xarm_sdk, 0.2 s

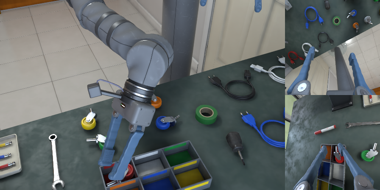R 781 -175 879, 51 -31 -80, -77 -57 -28, 40. L 403 101 1087, 0 0 -100, -21 -98 0, 124. Camera 1138 -81 1413, -74 -5 -67, -6 100 -1
right.set_servo_cartesian([781.2, -175.5, 879.4, -160.8, -32.0, -64.2])
right.set_gripper_position(274)
left.set_servo_cartesian([403.4, 101.0, 1086.6, 180.0, 0.0, -12.2])
left.set_gripper_position(850)

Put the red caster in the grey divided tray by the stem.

right.set_servo_cartesian([780.1, -174.5, 889.4, -160.8, -32.0, -64.2])
right.set_gripper_position(480)
